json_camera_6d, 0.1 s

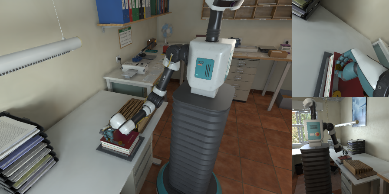R -239 275 1060, 4 86 50, -75 -31 59, 17, tips 14 29 124, 24 62 125, 6 61 125, -10 43 56, -22 42 51. Base. Camera 864, -4 -86 -51
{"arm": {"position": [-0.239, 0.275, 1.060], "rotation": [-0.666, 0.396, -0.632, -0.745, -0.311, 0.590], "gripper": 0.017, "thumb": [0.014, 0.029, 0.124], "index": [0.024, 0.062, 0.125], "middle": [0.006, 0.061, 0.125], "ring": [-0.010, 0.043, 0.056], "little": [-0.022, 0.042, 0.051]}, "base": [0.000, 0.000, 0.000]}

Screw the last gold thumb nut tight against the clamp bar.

{"arm": {"position": [-0.239, 0.274, 1.060], "rotation": [-0.938, 0.208, -0.279, -0.346, -0.465, 0.815], "gripper": 0.002, "thumb": [0.017, 0.050, 0.117], "index": [0.022, 0.052, 0.121], "middle": [0.005, 0.050, 0.120], "ring": [-0.010, 0.042, 0.057], "little": [-0.021, 0.041, 0.051]}, "base": [0.000, 0.000, 0.000]}
